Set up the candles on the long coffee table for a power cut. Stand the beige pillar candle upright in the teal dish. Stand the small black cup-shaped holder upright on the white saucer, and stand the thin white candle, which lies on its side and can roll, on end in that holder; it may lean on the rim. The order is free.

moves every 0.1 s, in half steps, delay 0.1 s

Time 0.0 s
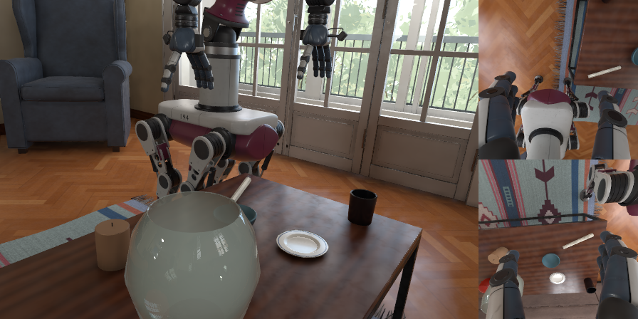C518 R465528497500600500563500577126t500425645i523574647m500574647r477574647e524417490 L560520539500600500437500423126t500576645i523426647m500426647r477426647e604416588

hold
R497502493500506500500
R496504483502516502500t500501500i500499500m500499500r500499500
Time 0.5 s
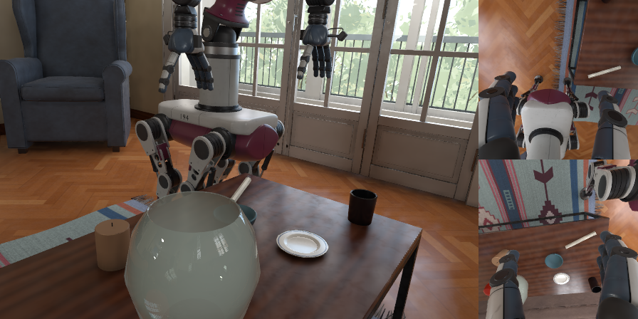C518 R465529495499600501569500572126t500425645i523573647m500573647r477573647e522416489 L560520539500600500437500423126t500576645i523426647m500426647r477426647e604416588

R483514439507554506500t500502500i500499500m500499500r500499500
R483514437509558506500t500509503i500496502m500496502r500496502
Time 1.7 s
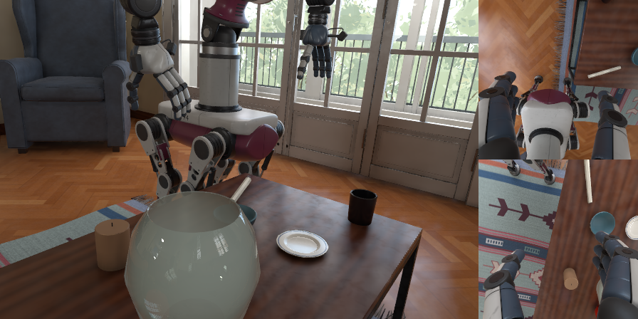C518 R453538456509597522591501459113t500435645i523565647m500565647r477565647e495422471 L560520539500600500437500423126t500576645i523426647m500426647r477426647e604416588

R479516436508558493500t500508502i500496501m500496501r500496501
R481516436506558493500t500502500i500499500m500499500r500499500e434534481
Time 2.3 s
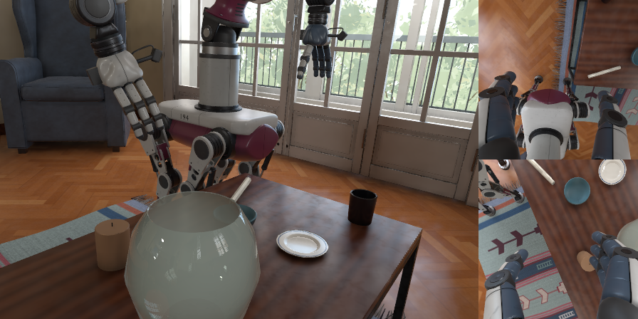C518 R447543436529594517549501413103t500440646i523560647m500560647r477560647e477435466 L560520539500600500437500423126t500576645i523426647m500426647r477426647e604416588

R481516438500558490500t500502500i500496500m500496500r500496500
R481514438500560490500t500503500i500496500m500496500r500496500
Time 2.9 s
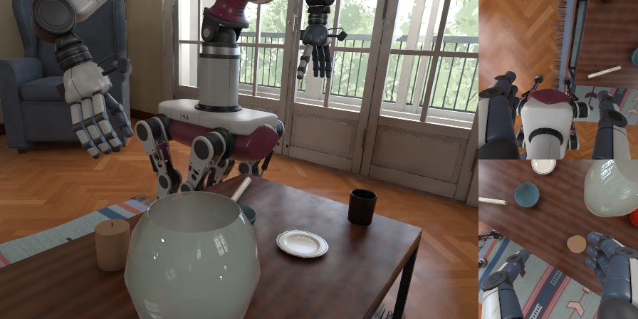C518 R441547416543590496488501401094t500443645i523554646m500554646r477554646e458446466 L560520539500600500437500423126t500576645i523426647m500426647r477426647e604416588

R483514445495552493500t500504500
R486512454495544493500i500497500m500497500r500497500
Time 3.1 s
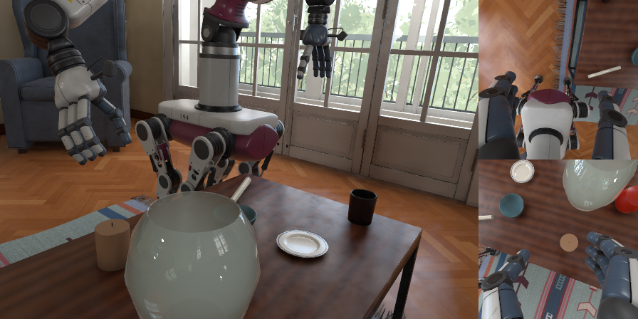C518 R439549410544589486468501405091t500444645i523553646m500553646r477553646e454449467 L560520539500600500437500423126t500576645i523426647m500426647r477426647e604416588

R491508467495532495500t500510501i500494501m500494501r500494501
R494506480497520497500t500502500i500498500m500498500r500498500
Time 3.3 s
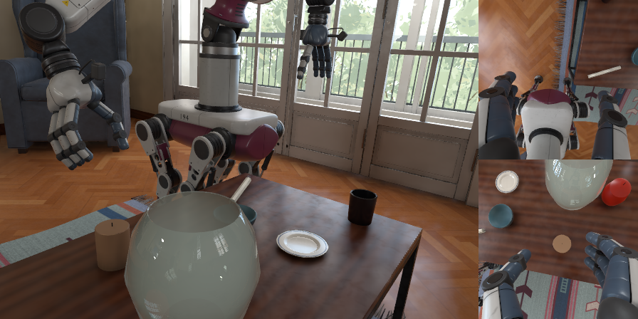C518 R437550405544587477453501412085t500447645i523550647m500550647r477550647e451452468 L560520539500600500437500423126t500576645i523426647m500426647r477426647e604416588

Rt500499500i500501500m500501500r500501500
Rt500497500
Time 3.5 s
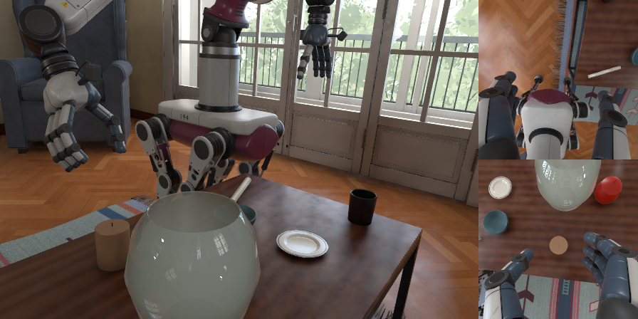C518 R437550404543587475450501414083t500449645i523549647m500549647r477549647e451452469 L560520539500600500437500423126t500576645i523426647m500426647r477426647e604416588

hold
hold
R500502500 L500502500
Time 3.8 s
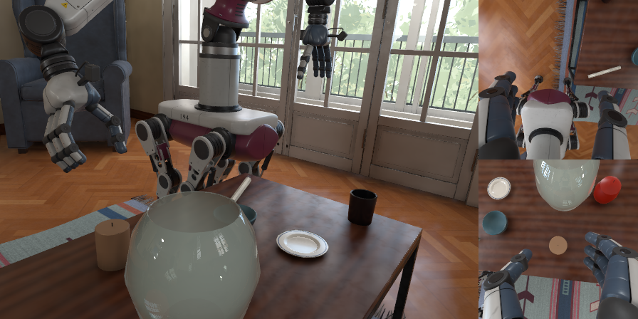C518 R437550404543587475450500414086t500447645i523551647m500551647r477551647e451452469 L560520539500600500437500423126t500576645i523426647m500426647r477426647e604416588

R498514502500500502500e507512497 L498514502e507516495
R495532503502500502500e521532490 L498532502502500502500e517538489
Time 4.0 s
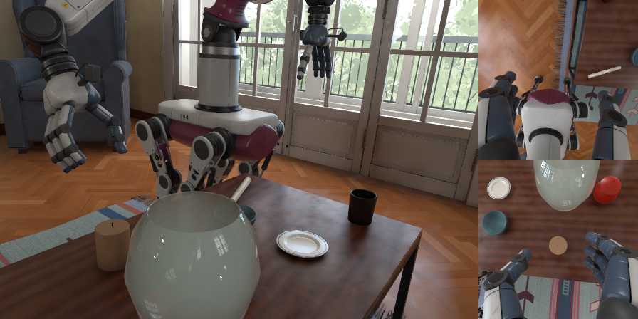C518 R437551404543587475450500414087t500447645i523551647m500551647r477551647e451452469 L560520539500600500437500423126t500576645i523426647m500426647r477426647e604416588

R495550505e531552482 L498550502503500503500e529558482
R498558502502500502500e531562480 L500558500502500502500e531566478
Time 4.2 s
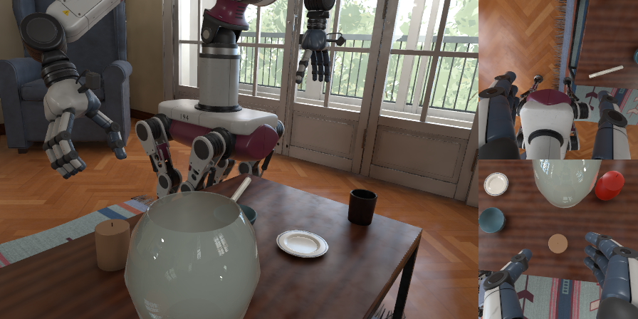C518 R436555405542587476450500414087t500447645i523551647m500551647r477551647e453455468 L560525540499600501437500423126t500576645i523426647m500426647r477426647e606420587

R498558500e526562483 L500556500e528564477
R500550500e522556482 L500550500500500500500e525556479
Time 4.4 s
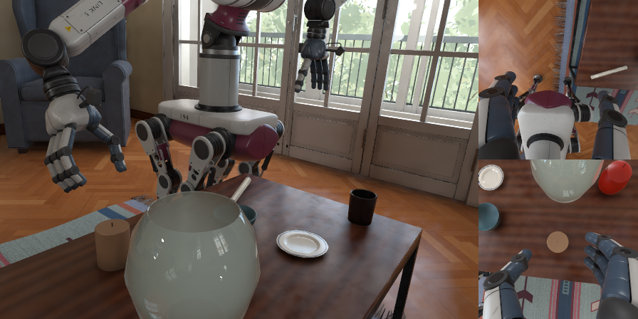C518 R436562405541588476450500414087t500447645i523551647m500551647r477551647e456462466 L560531540498600501437499423126t500576645i523426647m500426647r477426647e609427584

R500544500e522550482 L500546500e523554479
R502538498e523544480 L500538498e523548480
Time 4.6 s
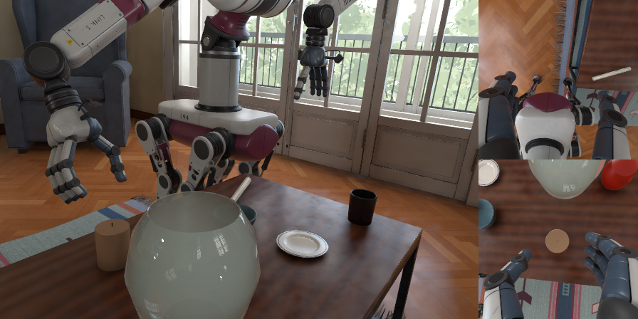C518 R436567405541588476450500414087t500447645i523551647m500551647r477551647e458468464 L560537540498600501437499423126t500576645i523426647m500426647r477426647e612434582

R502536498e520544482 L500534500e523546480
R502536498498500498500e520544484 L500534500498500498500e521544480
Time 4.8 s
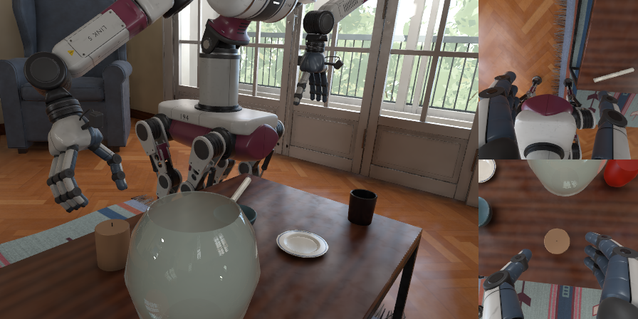C518 R436571405541588476450500414087t500447645i523551647m500551647r477551647e461473462 L559541540498600501437499423126t500576645i523426647m500426647r477426647e615439580

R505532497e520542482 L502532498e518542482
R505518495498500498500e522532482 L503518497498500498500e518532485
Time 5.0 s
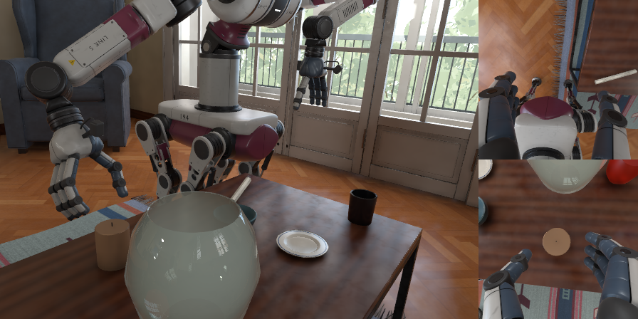C518 R436575405542588476450500414087t500447645i523551647m500551647r477551647e463478460 L560544540498600501437500423126t500576645i523426647m500426647r477426647e617444578

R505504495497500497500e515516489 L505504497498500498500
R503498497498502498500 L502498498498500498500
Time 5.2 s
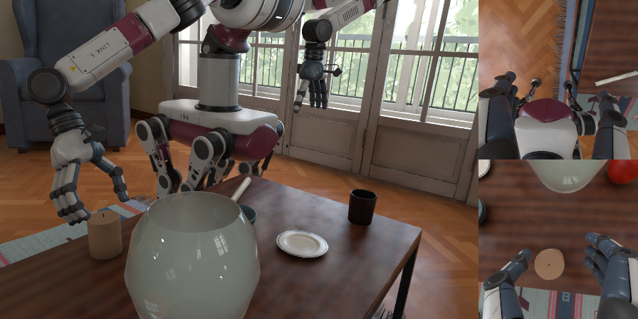C518 R437576404542587475450500414087t500447645i523551647m500551647r477551647e466482458 L560546539499600500437499423126t500576645i523426647m500426647r477426647e619447576

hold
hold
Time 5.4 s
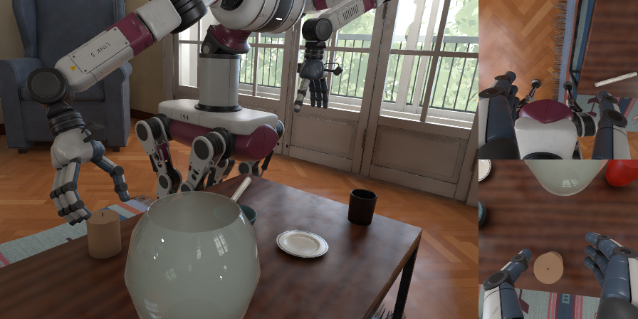C518 R437576404543587474449500414087t500447645i523551647m500551647r477551647e467482458 L560545539500600499437499423126t500576645i523426647m500426647r477426647e619447576

hold
R492504510
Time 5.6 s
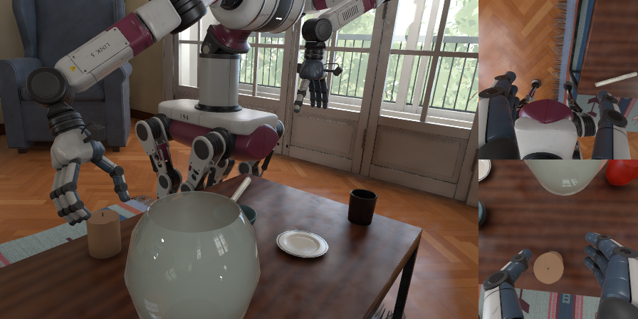C518 R437576404543587474449500414087t500447645i523551647m500551647r477551647e466482458 L560545539500600499437500423126t500576645i523426647m500426647r477426647e619447576

R483506521
R470510534500498500500
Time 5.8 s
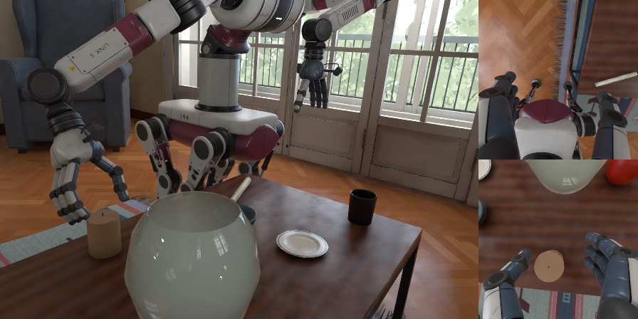C518 R436577406543587474449500414087t500447645i523551647m500551647r477551647e466482458 L560545539500600500437500423126t500576645i523426647m500426647r477426647e619447576

R463512545
R467508540
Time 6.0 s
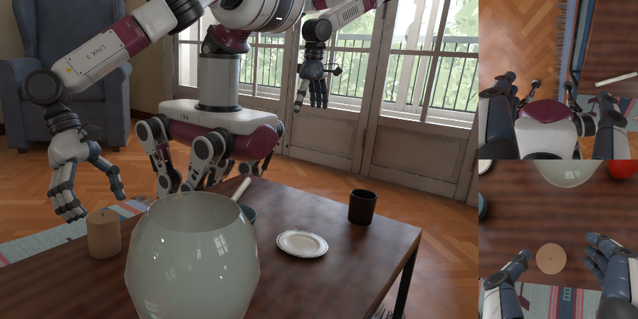C518 R433577409543587475450500414087t500447645i523551647m500551647r477551647e465482458 L560546539500600500437500423126t500576645i523426647m500426647r477426647e619447576

R477506528
R489504514
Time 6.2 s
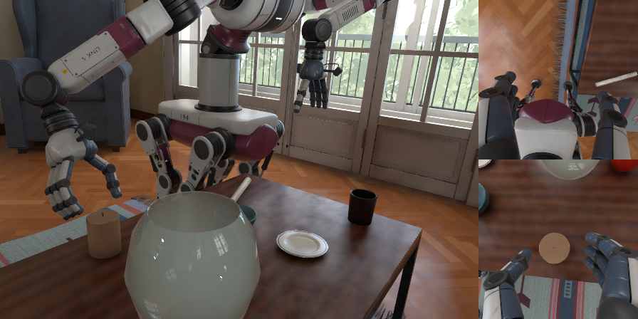C518 R430578413543587475450500414087t500447645i523551647m500551647r477551647e463483459 L560545539500600500437500423126t500576645i523426647m500426647r477426647e619447576

hold
R500500500
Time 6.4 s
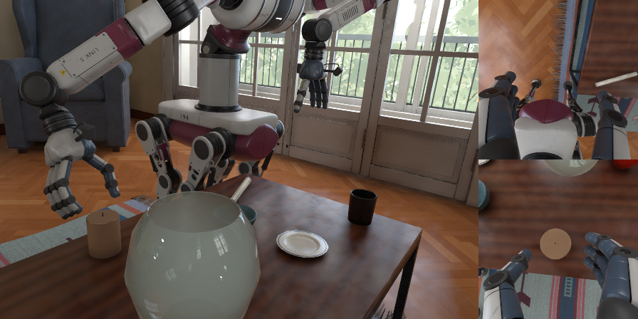C518 R429578414543587475450500414087t500447645i523551647m500551647r477551647e462483459 L560545539500600500437500423126t500576645i523426647m500426647r477426647e619447576

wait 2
R503504505
R508512508t500503500i500499500m500499500r500499500
R513528505t500502500
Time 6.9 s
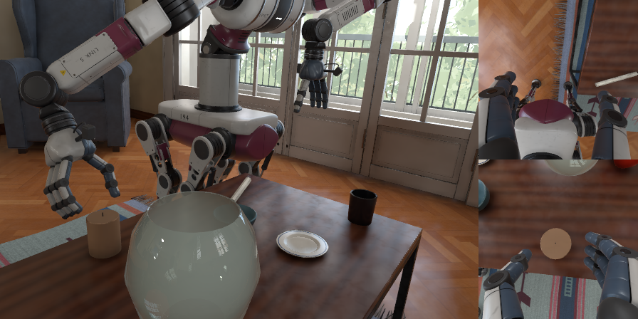C518 R429579415543587475450500414087t500447645i523551647m500551647r477551647e463483459 L560545539500600500437500423126t500576645i523426647m500426647r477426647e619447576

R515542499i500499500m500499500r500499500
R515550495t500504500i500498500m500498500r500498500
